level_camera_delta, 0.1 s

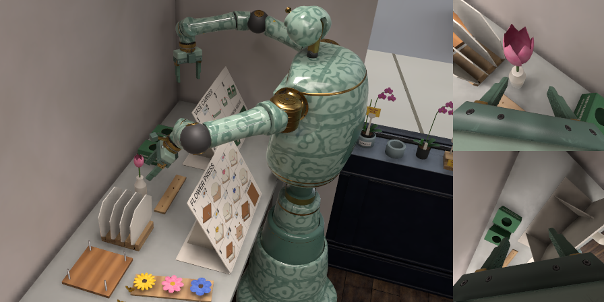R -115 1025 1918, 3 99 -12, 88 3 48, 80. L -229 1162 1466, -63 77 -9, -14 0 99, 80. Base. Camera 1303, 3 59 81, 100 -4 0

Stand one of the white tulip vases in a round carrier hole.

R500500500 L499513482499500500500 B500500500
